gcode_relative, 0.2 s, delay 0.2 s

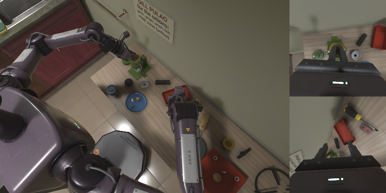R 533 -242 200, 52 25 -82, -74 -34 -57, 68. L 607 114 174, 51 -22 -83, -40 -92 0, 11. Base. Camera 237 -373 952, 24 32 -92, 62 -78 -11

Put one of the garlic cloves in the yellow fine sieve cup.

T2 G91 G1 X0.3 Y-0.2 Z-3.1 A0.0 B0.0 C0.0 S9.9
